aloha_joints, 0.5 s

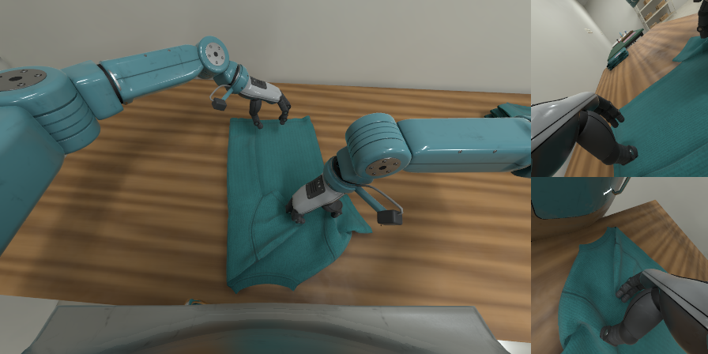R joints 88 43 -91 133 75 -72 0, 336 -117 35, 0 -34 -94, 0 94 -34, 58, tips 15 11 124, 21 83 125, 4 83 125. L joints 94 16 -94 61 121 -47 -49, 605 -15 64, 0 -16 -99, -19 97 -16, 48, tips 16 -15 124, 21 -78 126, 4 -78 125. Torso joints 225. Base. Head 0 58. Camera 172 0 463, 53 0 -85, 0 -100 0
[1.644, 0.279, -1.634, 1.067, 2.109, -0.819, -0.855, 0.50, 0.016, -0.015, 0.124, 0.021, -0.078, 0.126, 0.004, -0.078, 0.125, 1.533, 0.759, -1.589, 2.329, 1.317, -1.258, 0.001, 0.60, 0.015, 0.011, 0.124, 0.021, 0.083, 0.125, 0.004, 0.083, 0.125, 0.225, 0.000, 0.000, 0.000, 0.001, 1.014]

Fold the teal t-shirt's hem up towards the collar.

[1.676, 0.278, -1.652, 1.087, 2.092, -0.820, -0.786, 0.50, 0.016, -0.015, 0.125, 0.022, -0.078, 0.126, 0.004, -0.078, 0.125, 1.533, 0.833, -1.583, 2.360, 1.336, -1.253, -0.045, 0.60, 0.015, 0.010, 0.124, 0.021, 0.083, 0.125, 0.004, 0.083, 0.126, 0.225, 0.000, 0.000, 0.000, 0.000, 1.014]
